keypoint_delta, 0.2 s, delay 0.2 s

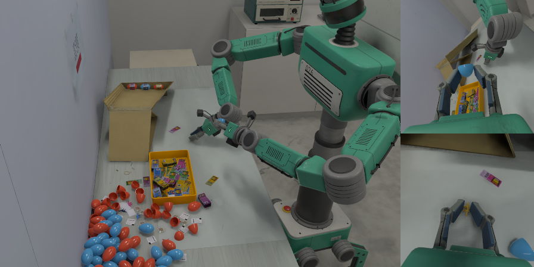R -12 980 1455, -72 67 17, 23 0 97, 15. L 92 785 1247, -50 21 84, 77 57 31, 28. Base. Camera 995, 1 55 83, 100 -2 0

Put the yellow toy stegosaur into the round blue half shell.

R499468502503502502499501492 L501504505491490498499497497 B500500500
